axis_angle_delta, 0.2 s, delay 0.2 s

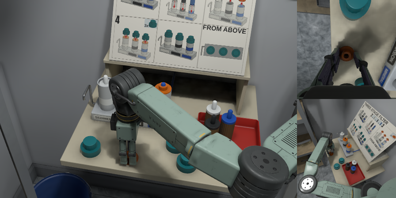R 687 204 26, 0 0 -100, 27 -96 0, 41. Base. Camera 398 799 791, 28 -71 -65, -93 -38 1

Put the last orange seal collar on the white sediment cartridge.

position: 0.0 0.0 0.1; gripper: 2.2
base: 0.0 0.0 0.0
